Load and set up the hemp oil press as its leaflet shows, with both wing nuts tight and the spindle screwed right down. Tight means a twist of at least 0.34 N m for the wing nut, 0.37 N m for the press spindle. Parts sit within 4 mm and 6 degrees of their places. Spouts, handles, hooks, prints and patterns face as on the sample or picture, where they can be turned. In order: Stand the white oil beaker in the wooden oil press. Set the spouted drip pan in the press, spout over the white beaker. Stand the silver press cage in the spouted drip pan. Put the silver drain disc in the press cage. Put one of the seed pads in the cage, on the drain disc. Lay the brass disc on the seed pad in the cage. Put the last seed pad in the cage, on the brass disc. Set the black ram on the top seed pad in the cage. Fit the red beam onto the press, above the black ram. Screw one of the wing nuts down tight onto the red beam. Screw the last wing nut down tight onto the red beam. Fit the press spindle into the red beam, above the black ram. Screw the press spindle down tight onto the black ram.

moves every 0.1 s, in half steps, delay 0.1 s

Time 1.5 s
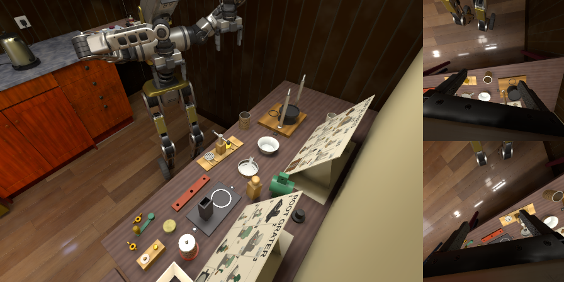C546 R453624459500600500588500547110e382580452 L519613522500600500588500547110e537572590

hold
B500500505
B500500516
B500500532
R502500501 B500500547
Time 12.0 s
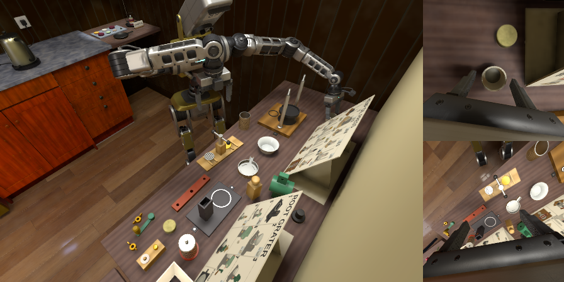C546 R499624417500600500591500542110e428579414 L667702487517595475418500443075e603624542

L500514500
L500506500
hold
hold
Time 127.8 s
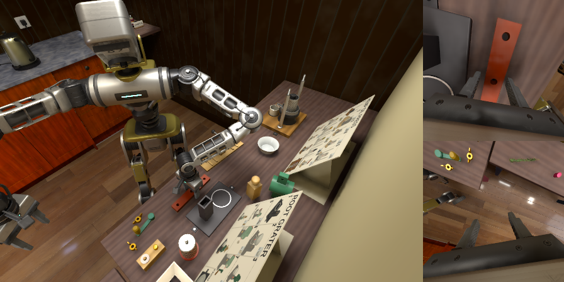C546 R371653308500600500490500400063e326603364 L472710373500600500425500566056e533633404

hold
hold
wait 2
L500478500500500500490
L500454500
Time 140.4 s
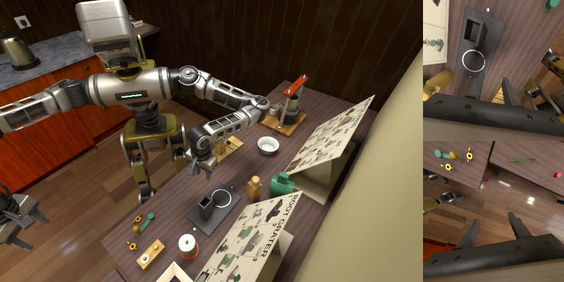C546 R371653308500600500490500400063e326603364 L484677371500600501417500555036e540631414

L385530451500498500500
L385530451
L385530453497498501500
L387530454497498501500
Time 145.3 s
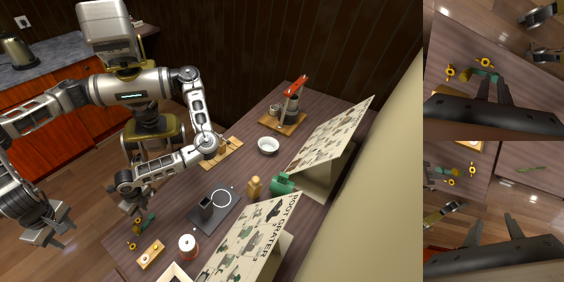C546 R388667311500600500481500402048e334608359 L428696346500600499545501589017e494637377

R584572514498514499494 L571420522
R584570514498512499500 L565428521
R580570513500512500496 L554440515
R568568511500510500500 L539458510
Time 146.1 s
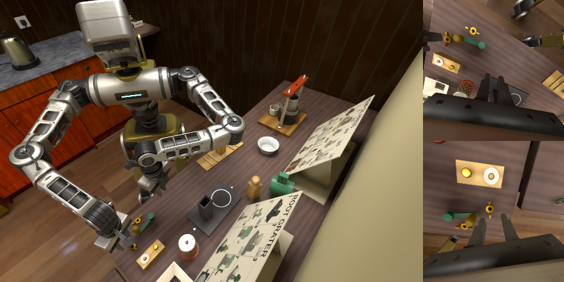C546 R418696316500600500465500406033e360623353 L449673353500600500544500590017e514625383

R502518501500500500500
R500510500
hold
hold
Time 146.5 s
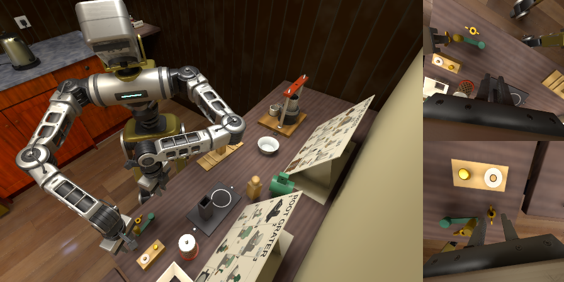C546 R420702316500600500465500406033e362626354 L449673353500600501544499590017e514625383

hold
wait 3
R500502500500508500500
R502504501500518500500
R503508503500522500500
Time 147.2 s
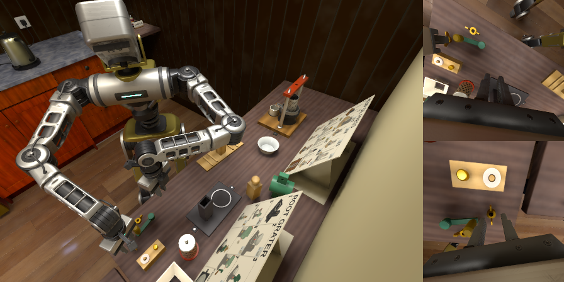C546 R420702316500600500461500408033e362626354 L449673353500600501544499590017e514625383

R505510506500522500500
R503516505499518502500
R501522503499512502500
R502526501500506500500
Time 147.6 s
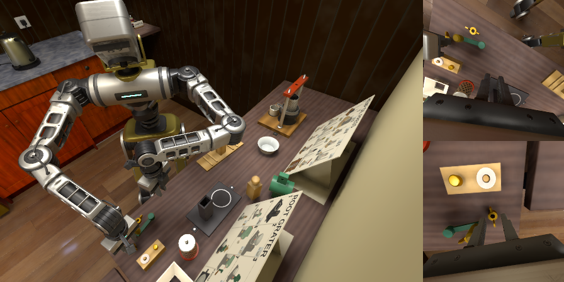C546 R420705317499600500447500415033e362627354 L449673353500600501544499590017e514625383

R500526500
R500520500
R500512500
hold
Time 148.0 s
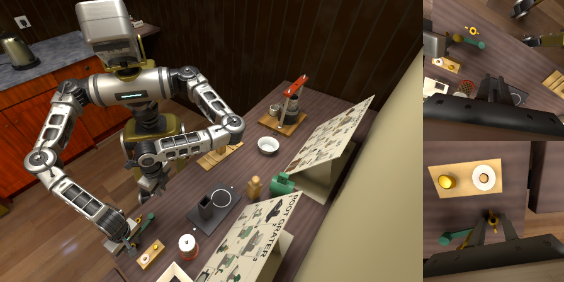C546 R420710317500600500446500416033e364630354 L449673353500600501544499590017e514625383

hold
R500500500500500500483
hold
hold
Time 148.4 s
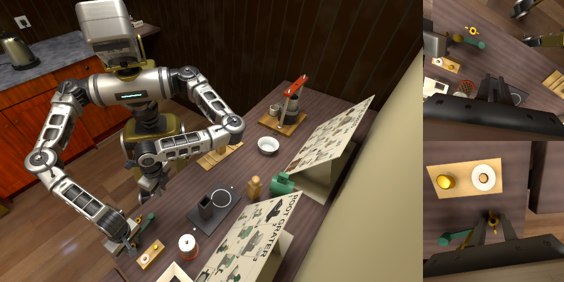C546 R420710317500600500446500416022e364631355 L449673353500600501544499590017e514625383

hold
hold
R500500500500500500492
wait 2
R495486496 L489508496500484500500
R486468491 L476518490500464500503
R471450480 L462526486500448500500
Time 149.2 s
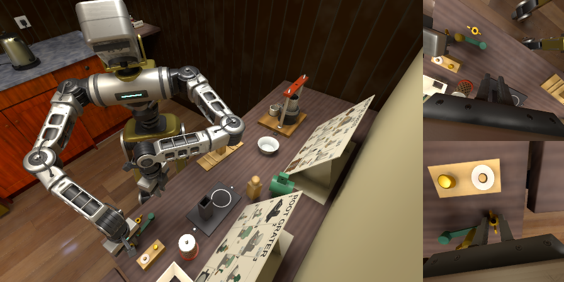C546 R420708317499600500446500416022e364630354 L447674352500600501536499593017e513625382

R458438474 L454530485500438500504
R444426463 L452534485501430498500
R434422458500500500500 L451536482499426497500
R430420455 L449538482498426499500
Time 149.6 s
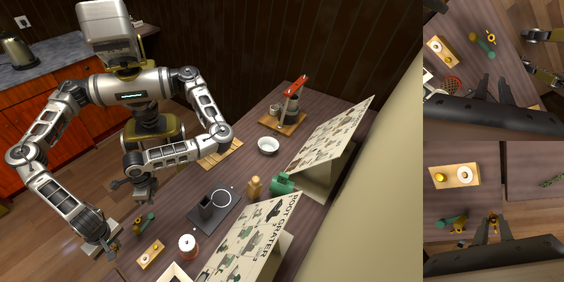C546 R409694310500600500446500416022e356623354 L437681349501600501488499599022e504630378

R432420457 L449536482498426499505
R439428462 L451536482498426499500
R448440467 L451536482498430499500
R464460476500500500500 L457540484500438500500
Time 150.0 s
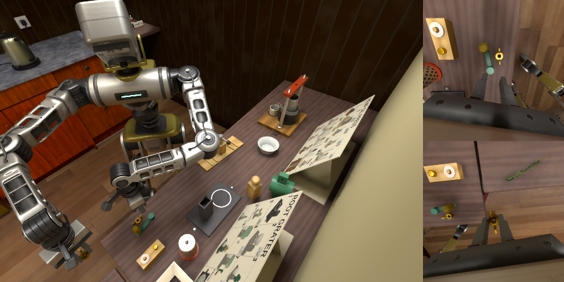C546 R395677301500600500446500416022e348615354 L426689344501600501437500577027e492635376

R479476487 L466542487499450502500
R491490495 L479542493497466501500
L489538496498482499500
L494528498500492500500
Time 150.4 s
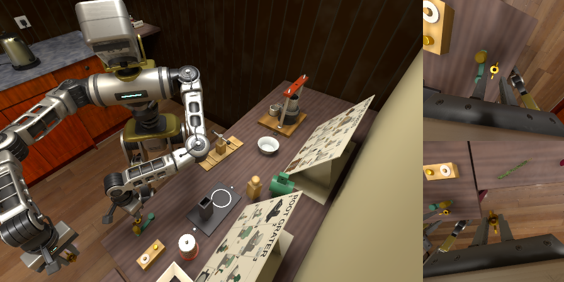C546 R391672298500600500446500416022e346612355 L419698342500600500415500552027e484640376

L498518499
L500510500
hold
hold
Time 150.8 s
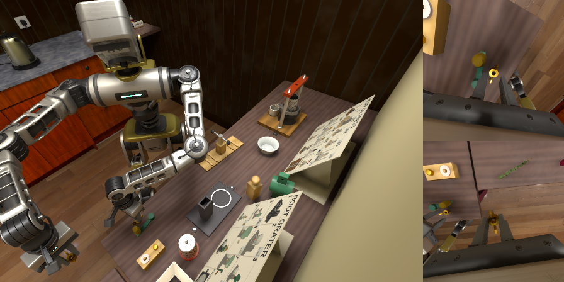C546 R391672298500600500446500416022e346612355 L419702342500600501414500550027e482642377

L500500500
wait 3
L500512500
L500526500
L498532499
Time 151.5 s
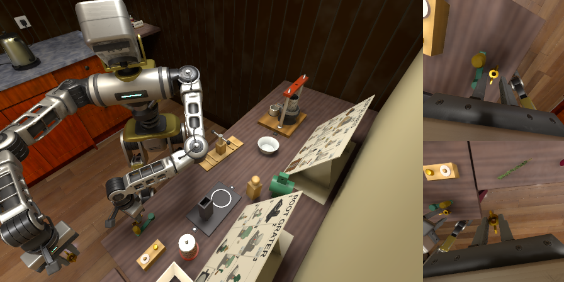C546 R391673298500600500446500416022e346612355 L419704342500600501414500551027e482643377

L500532500
L500524500
L500514500
hold
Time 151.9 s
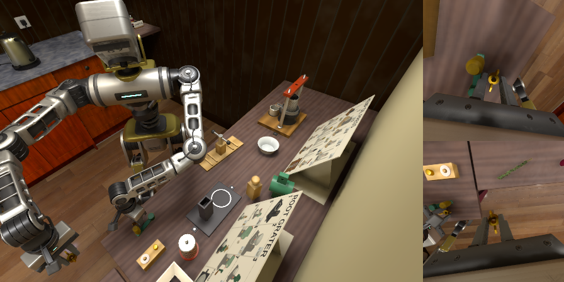C546 R391673298500600500446500416022e346612355 L419710342500600501414500551027e481645378

L500502500498500499500
L500500500498500499489
hold
L500500500
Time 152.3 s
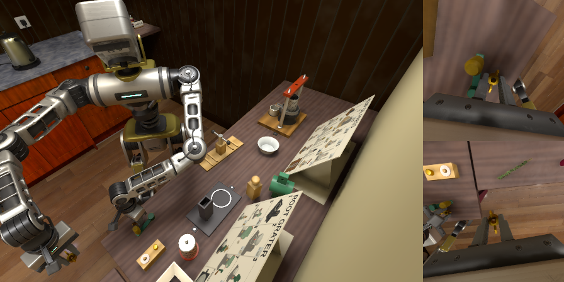C546 R391673298500600500446500416022e346612355 L419710342500600500414500551022e481646378

hold
L500500500500500500492
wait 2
L508486501
L519472500
L538460499
L557450499
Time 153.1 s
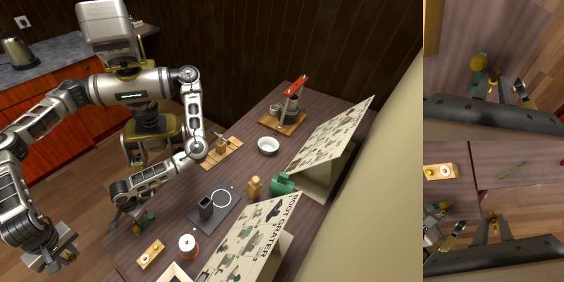C546 R391673298500600500446500416022e346612355 L421707342500600500414500551022e483645378

L578442500e573480508
L590438501
L596438501
L596438501
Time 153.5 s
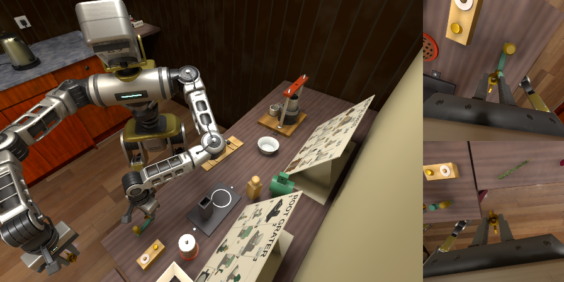C546 R391673298500600500446500416022e346612355 L434697342500600499414500550022e499640380

L596438501
L597438499502500501500
L597438499
L598438502
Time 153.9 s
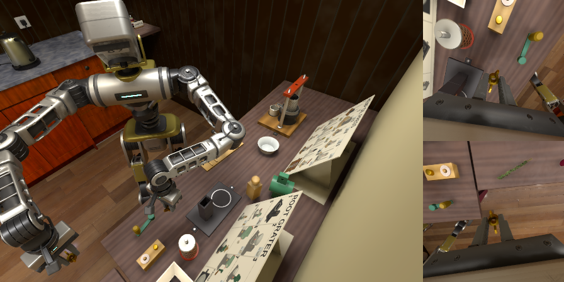C546 R391673298500600500446500416022e346612355 L459681342500600500414500551022e516632386

L596438501
L596440501
L597438499
L595440499
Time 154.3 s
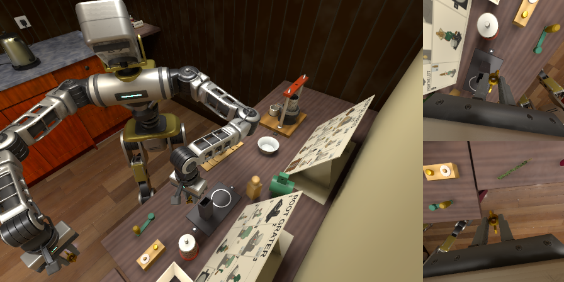C546 R391673298500600500446500416022e346612355 L480667342499600500414500551022e529625395

L584446501
L571454502e520470523
L551468499e517472520
Re499494502 L529482501e509478511
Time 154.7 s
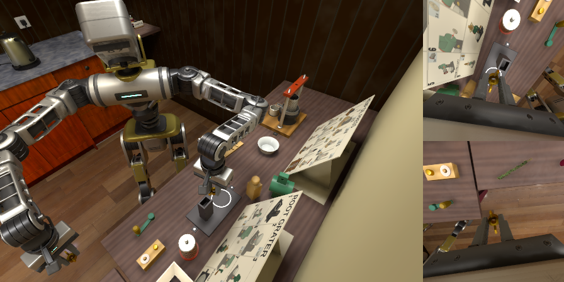C546 R391672298500600500446500416022e346612355 L499655343500600500414499551022e535618402

L513492500
hold
hold
hold
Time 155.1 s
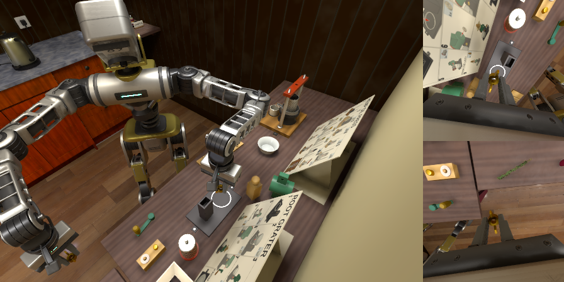C546 R391672298500600500446500416022e346611355 L503652343500600500414500551022e537615404

B500500499
B500500492
B500500480
R498500499 L498500499 B500500465
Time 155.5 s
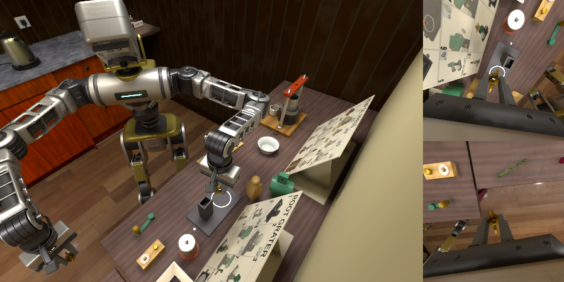C546 R388672299500600500445500417022e345611355 L501653341500600500415500552022e536615403

B500500452
R496500501 L496500499 B500500442
L498500500500502500500 B500500435
B500500431
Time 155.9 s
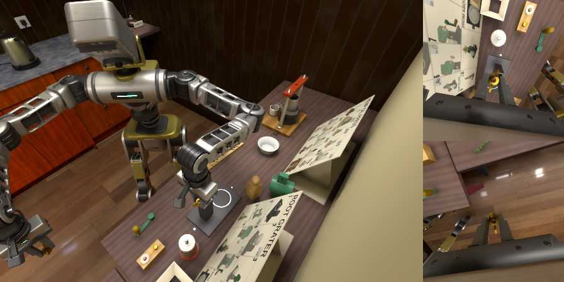C546 R365673305500600500432500426022e333611366 L483653329500600500424500565022e529615387

L500498500 B500500429
B500500431
B500500437
L500500500 B500500445
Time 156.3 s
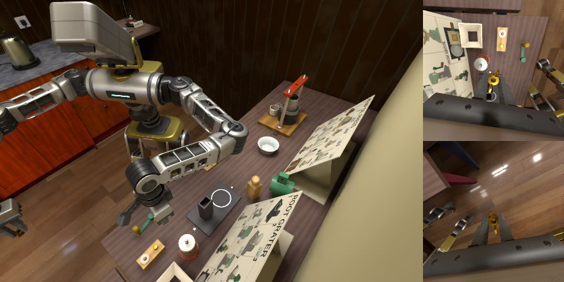C546 R338673318500600500419500441022e317611386 L459653319500600501438500579022e513615364

B500500456
B500500468
R502498498 L502500502 B500500482
B498500495
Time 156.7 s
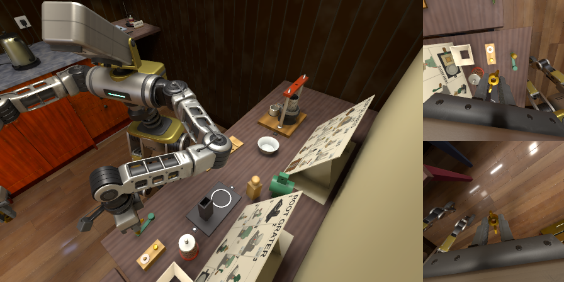C546 R320673331500600500412500453022e309611401 L439653314500600500451500587022e500615351

R504500499 L504500499500498500500 B490500501
B479500501
B467500500
R500496502 B457500500
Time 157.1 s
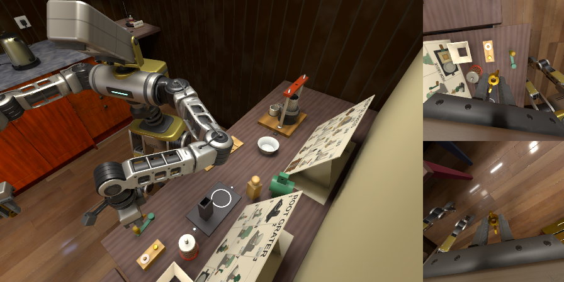C546 R322673336500600500412500453022e311611406 L442653320500600501450500587022e501615355

B449500500
B443500500
B438500500
B436500501
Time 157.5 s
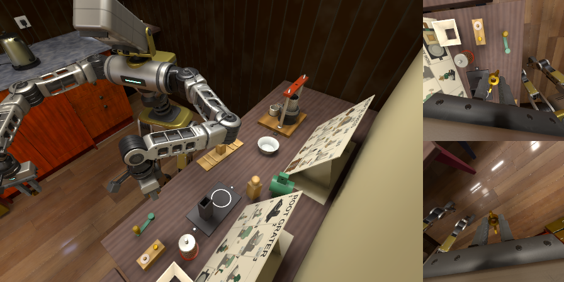C546 R329673355500600500411500453022e318611426 L449653338500600500450500587022e508615375

B436500501
B439500500
B444500500
B450500500
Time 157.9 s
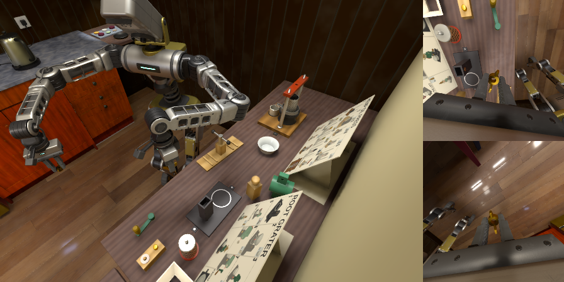C546 R340672382500600500412500453022e328611453 L459652365500600500450500586022e518615402

B458500500
B467500500
B478500500
B490500500
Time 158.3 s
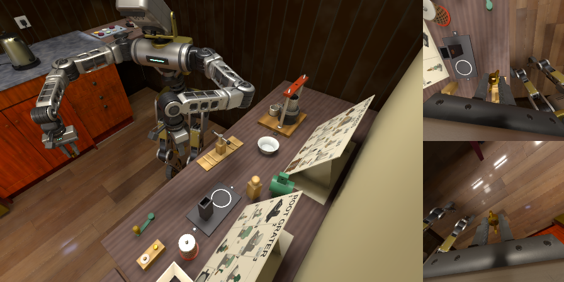C546 R347672401500600500412500453022e335611471 L466652385500600500450500586022e525615420

B498500504
B501500511
B501500521
L502500502 B500500531
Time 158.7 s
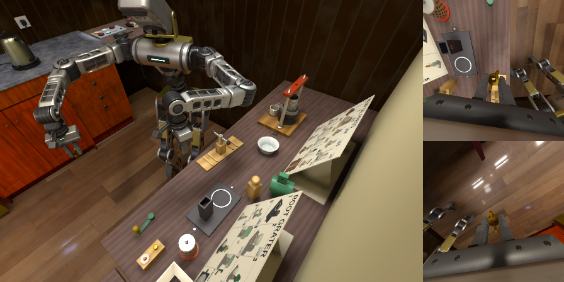C546 R349673401500600500412500452022e337611472 L468653386500600500449500586022e527615424

R502500500 B499500540
R502500500 B499500548
R502500500 L502500502 B500500556
B500500563
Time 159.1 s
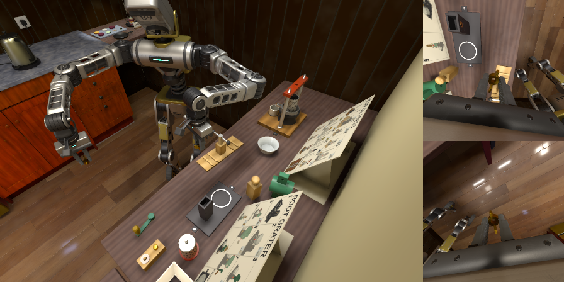C546 R364673390500600500419500442022e343611459 L484653390500600500439500579022e538615435

R502500498 L502500500 B500500568
B500500572
B500500576
B500500578
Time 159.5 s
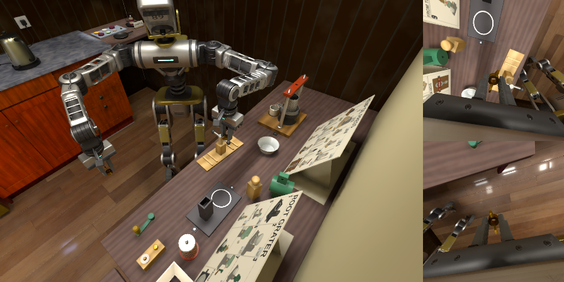C546 R393673376500600500432500426022e358611440 L511653401500600500424500565022e554615456

B500500578
B500500577
B500500576
B500500573
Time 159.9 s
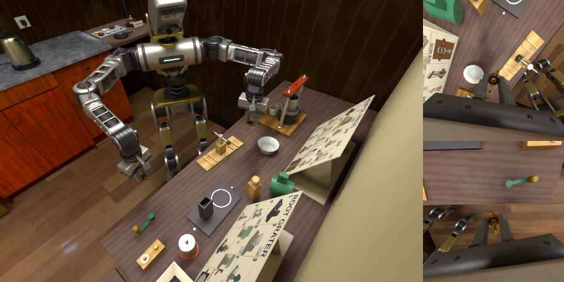C546 R433673368500600500455500411022e380611421 L540653424500600500409500542022e566615485

B500500568
B500500562
B500500556
B500500549
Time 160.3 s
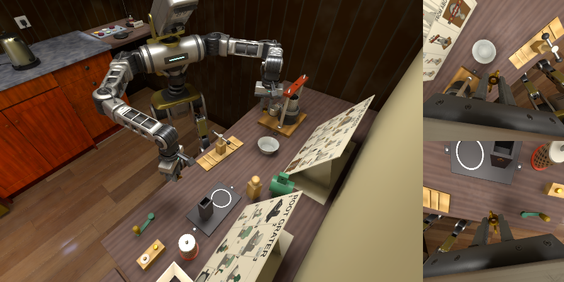C546 R465673369500600500474500403022e403611410 L558653446500600500402500522022e571615512

B500500540
R497500500 L498500499 B500500531
B500500522
B500500512
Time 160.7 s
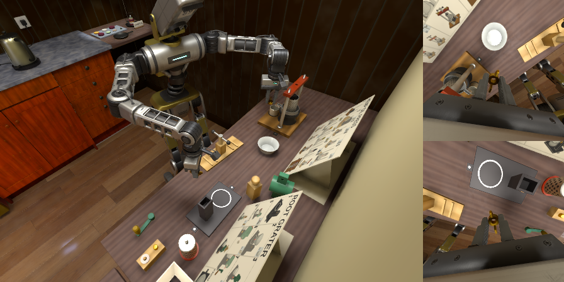C546 R482673372500600500485500401022e417611406 L565653459500600500401500511022e571615528

R499500499 L500498497
hold
L499500499
hold
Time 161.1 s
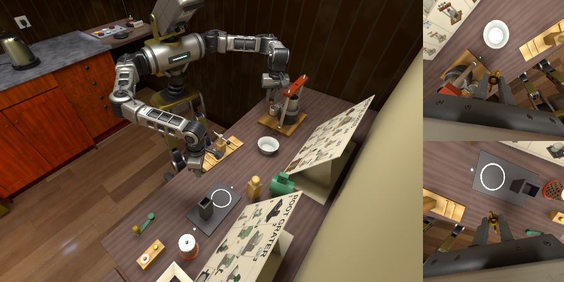C546 R483673373500600500487500401022e419611405 L566652460500600500400500510022e571615530

hold
hold
L501472501
L507444507
L522434520
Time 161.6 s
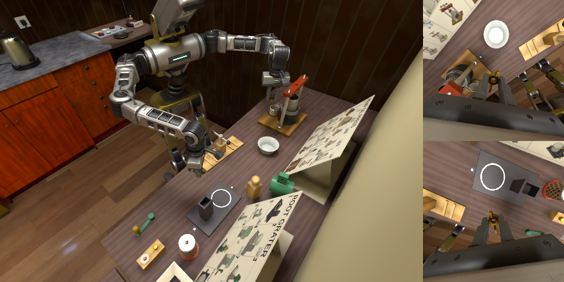C546 R483673373500600500487500401022e419611405 L566649461500600500400500510022e571615530

L540440537500498500500e502438537
L560456556e501438561
L578472572e500474568
L588488581500498500500
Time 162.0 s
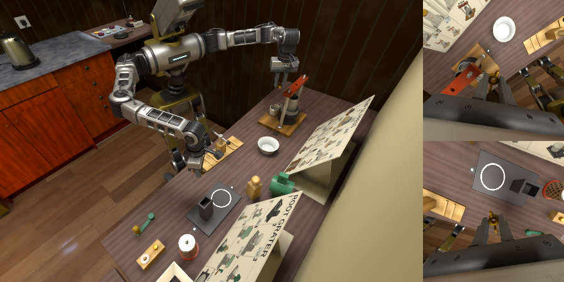C546 R483673373500600500487500401022e419611405 L577637470500600500400500509022e571604537

L594492584
L593494585
L591494584
L588496581500498497500
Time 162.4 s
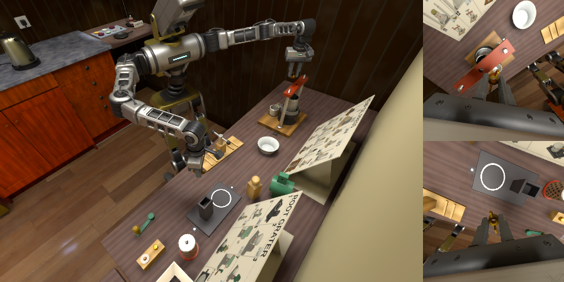C546 R483673373500600500487500401022e419611405 L597635489500600500400500508022e570605550

L579500573
L562508557
L543514539
L524516522
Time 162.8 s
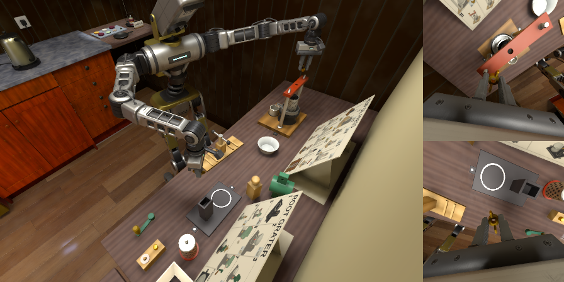C546 R483673373500600500487500401022e419611405 L613636504500600500400500507022e570606556

L509514508
L501510501
hold
hold
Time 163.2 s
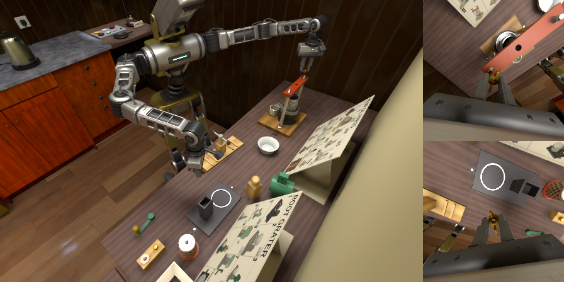C546 R483673373500600500487500401022e419611405 L615639506501600500400501507022e569607557

L499500499
hold
L500500500
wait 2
L506506497
L510510495500498500500
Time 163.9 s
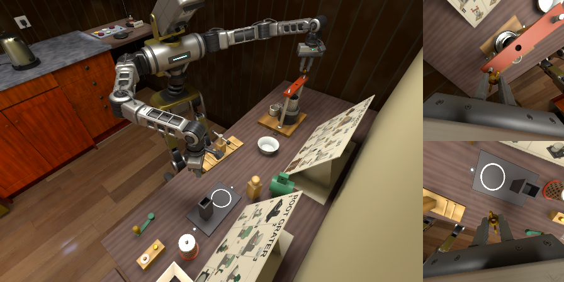C546 R483673373500600500487500401022e419611405 L615639505501600500400501507022e569607557

L510512495
L508512497500498500500
L504510498
L501508499
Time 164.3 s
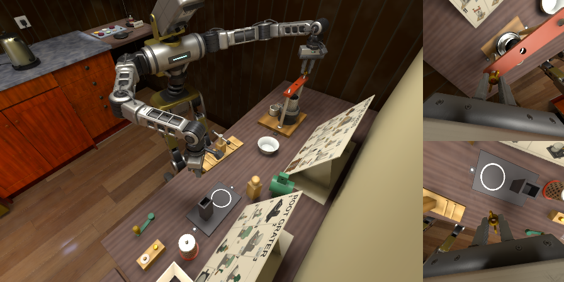C546 R483673373500600500487500401022e419611405 L617642505500600500400500505022e570607555

L500508500
L500508500
L500506500
hold
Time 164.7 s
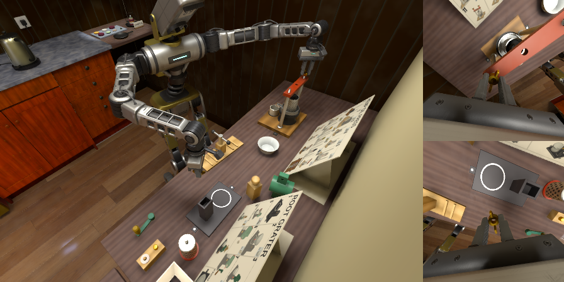C546 R483673373500600500487500401022e419611405 L617644504501600500400501505022e570608555

L500502500
hold
hold
hold
L500504500500504500500
